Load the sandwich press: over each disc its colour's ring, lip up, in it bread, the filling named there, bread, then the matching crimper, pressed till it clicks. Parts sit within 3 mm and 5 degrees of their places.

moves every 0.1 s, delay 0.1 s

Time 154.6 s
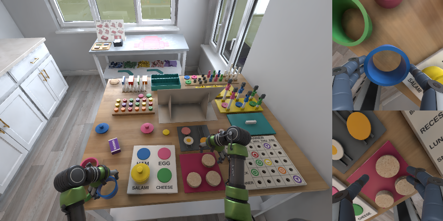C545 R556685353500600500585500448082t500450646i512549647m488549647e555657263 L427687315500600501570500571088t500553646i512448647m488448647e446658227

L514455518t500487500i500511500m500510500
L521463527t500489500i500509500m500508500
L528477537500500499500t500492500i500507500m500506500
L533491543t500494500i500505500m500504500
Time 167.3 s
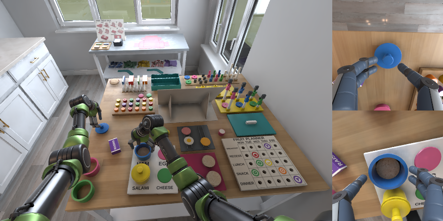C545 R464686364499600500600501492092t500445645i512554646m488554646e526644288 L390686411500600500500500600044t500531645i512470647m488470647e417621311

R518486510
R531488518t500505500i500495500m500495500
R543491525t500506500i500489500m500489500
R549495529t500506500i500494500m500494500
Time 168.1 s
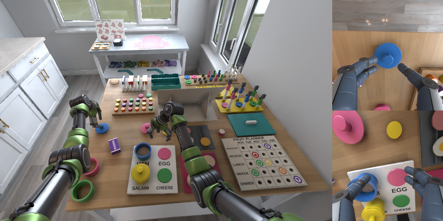C545 R490681380500600500600500492074t500453645i512545646m488545646e533641296 L390686411500600500500500600044t500531645i512470647m488470647e417621310

R555499532t500504500i500497500m500497500
R554499531t500501500i500499500m500499500
R553500531
R552501530
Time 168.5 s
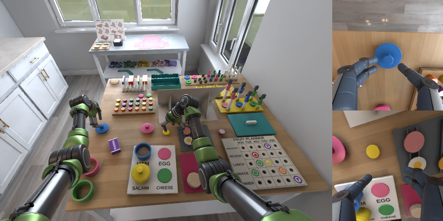C545 R510682392500600500600500492069t500457645i512542646m488542646e540636304 L390686410500600500500500600044t500531645i512470647m488470647e417621310

R549503528
R543506524
R531508517
R519509509
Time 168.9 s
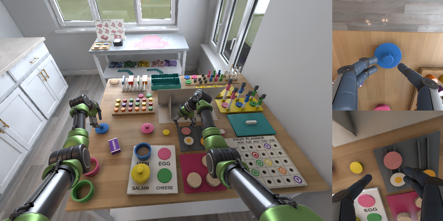C545 R526683402500600499600500492069t500456645i512542646m488542646e547629313 L390686410500600500500500600044t500531645i512470647m488470647e417621310

R508506503
hold
hold
hold
hold
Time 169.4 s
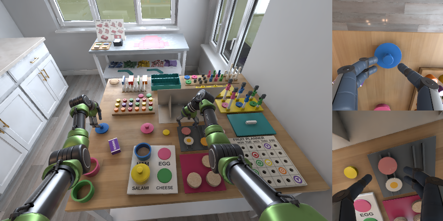C545 R530686404500600500600500492069t500456645i512542646m488542646e550626316 L390686410500600500500500600044t500531645i512470647m488470647e417622310

hold
R500499499
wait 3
R500503499
R500508499
R501516500
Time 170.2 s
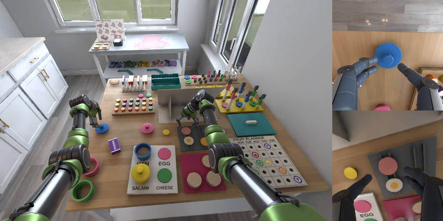C545 R529687404500600500600500492069t500456645i512542646m488542646e549626316 L390686410500600500500500600044t500531645i512470647m488470647e417621310

R501523500500499500500
R501526500
R501525499
R501519499501500500500
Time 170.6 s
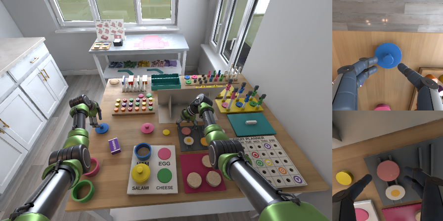C545 R529695405500600499600500492069t500456645i512542646m488542646e549623318 L390686410500600500500500600044t500531645i512470647m488470647e417621310

R501513498
R501506498
hold
hold
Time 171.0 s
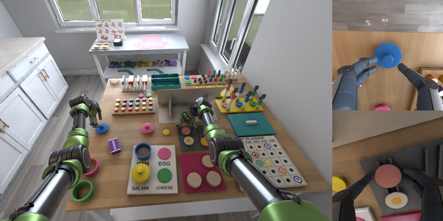C545 R530700405500600500600500492069t500456645i512542646m488542646e549620320 L390686410500600500500500600044t500531645i512470647m488470647e417621310

Rt500505500i500496500m500496500
Rt500512500i500488500m500488500
Rt500512500i500488500m500488500
Rt500512500i500488500m500488500
Rt500502500i500501500m500499500
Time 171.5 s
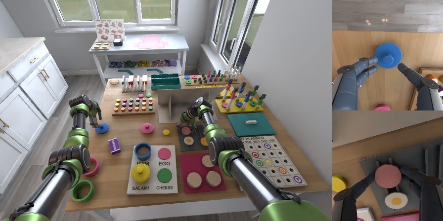C545 R530700405500600500600500492054t500464645i512534646m488535647e549620320 L390686410500600500500500600044t500531645i512470647m488470647e417621310

Rt500504499i500499499m500498499
R500499497
Rt500505499i500496499m500495499
Ri500496500
hold
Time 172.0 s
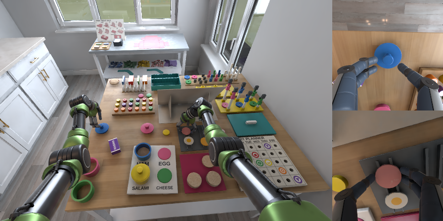C545 R530700405500600500600500492053t500465645i512535646m488536646e549621319 L390686410500600500500500600044t500531645i512470647m488470647e417621310

hold
hold
hold
R501498497
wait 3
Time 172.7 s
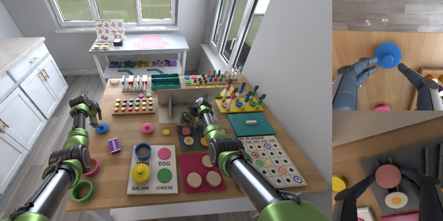C545 R530700405500600500600500492053t500465645i512534647m488535646e549621319 L390686410500600500500500600044t500531645i512470647m488470647e417621310

R500492498
R499484497
R491474492
R480468485
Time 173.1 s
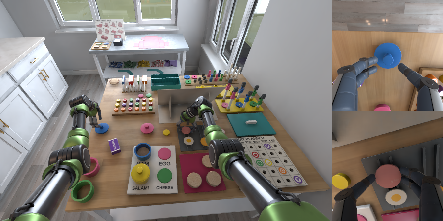C545 R529697405500600500600500492053t500465645i512534647m488535646e549622318 L390686410500600500500500600044t500531645i512470647m488470647e417621310

R467470477
R457476471
R450483467
R447487465
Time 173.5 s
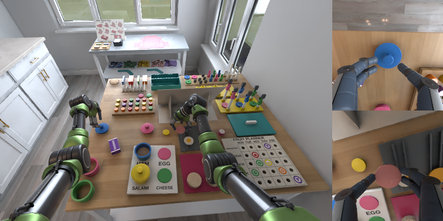C545 R517687397500600501600500492053t500465645i512534647m488535646e545632310 L390686410500600500500500600044t500531645i512470647m488470647e417621310

R446490465
R446491465
R446491465
R446491464
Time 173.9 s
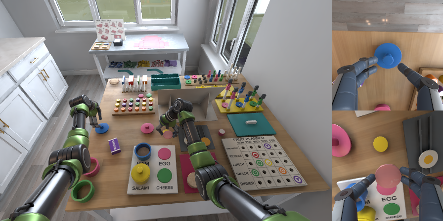C545 R497683385500600501600500492053t500465645i512534647m488535646e537639300 L390686410500600500500500600044t500531645i512470647m488470647e417621310

R446491464
R446491465
R450492467
R455492470
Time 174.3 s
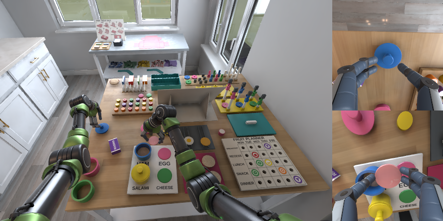C545 R477680372501600501600499492053t500465645i512534647m488535646e530642293 L390686411500600500500500600044t500531645i512470647m488470647e417621311

R466494477
R478496484
R489498491
R496498496499501501500
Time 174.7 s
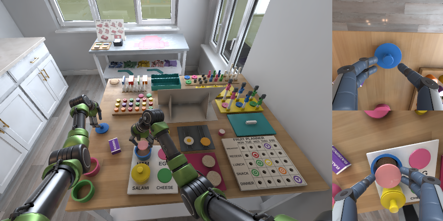C545 R465678365500600500600500492053t500465645i512534647m488535646e525643290 L390686411500600500500500600044t500531645i512470647m488470647e417621311

hold
hold
hold
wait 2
R502500499
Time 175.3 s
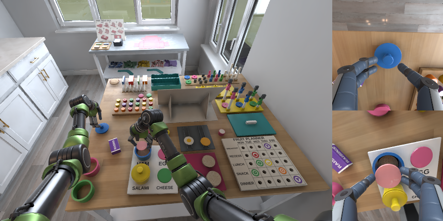C545 R464678364500600499600500491053t500465645i512534647m488535646e525643290 L390686411500600500500500600044t500531645i512470647m488470647e417621311

R502500500
hold
hold
hold
R501503499
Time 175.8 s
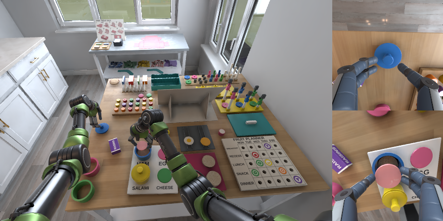C545 R464678364500600499600500491053t500465645i512534647m488535646e525643290 L390686411500600500500500600044t500531645i512470647m488470647e417621311

R501508499
R502515499
R502518499
R501516499
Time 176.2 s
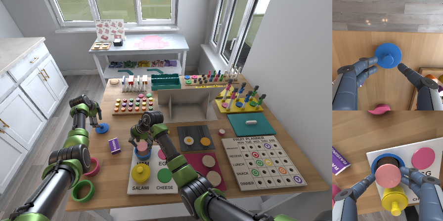C545 R464682364500600499600500492053t500465645i512534647m488535646e525643290 L390686411500600500500500600044t500531645i512470647m488470647e417621311

R501511499501500500500
R501506499
Rt500504500i500497500m500496500
Rt500501500i500499500m500499500
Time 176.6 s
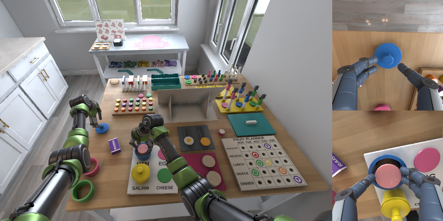C545 R464686365500600500600500491053t500465645i512534647m488535646e525644289 L390686411500600500500500600044t500531645i512470647m488470647e417621311

Rt500499500i500501500m500501500
Rt500498500i500502500m500502500
Rt500497500i500504500m500504500
Rt500496500i500505500m500505500
Rt500488500i500512500m500511500
Rt500488500i500511500m500510500
